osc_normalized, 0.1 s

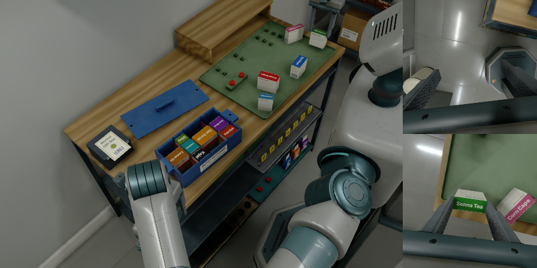R 330 -671 98, 0 1 -100, 99 -15 0, 66. L 391 447 272, 0 0 -100, 9 -100 0, 128. Base. Camera 116 669 1087, 34 -51 -79, -88 -47 -8

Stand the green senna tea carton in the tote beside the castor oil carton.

[0.022, 0.058, 0.115, 0.000, -0.001, 0.028, 0.00, 0.000, 0.000, 0.000, 0.000, 0.000, 0.000, -1.00, 0.000, 0.000, 0.000]
